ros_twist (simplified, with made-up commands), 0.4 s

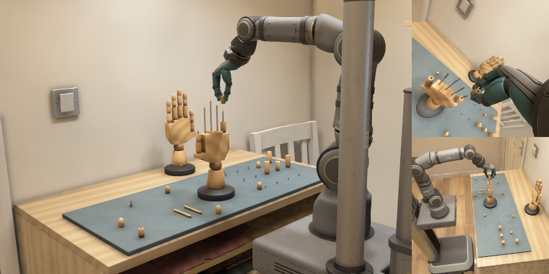R 457 -4 300, 1 1 -100, 100 -5 1, 7, tips 13 28 104, 20 46 106, 5 48 105. Base. Camera -518 925 474, 73 -65 -21, -67 -75 -3

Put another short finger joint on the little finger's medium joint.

twist: {linear: {x: 0.000, y: -0.002, z: -0.006}, angular: {x: -0.01, y: -0.02, z: 0.02}}
gripper: {position: 0.000}
thumb: {thumb_x: 0.000, thumb_y: -0.009, thumb_z: 0.005}
index: {index_x: 0.000, index_y: 0.000, index_z: 0.000}
middle: {middle_x: 0.000, middle_y: 0.002, middle_z: 0.002}
cmd_vel: {linear: {x: 0.000, y: 0.000}, angular: {z: 0.000}}
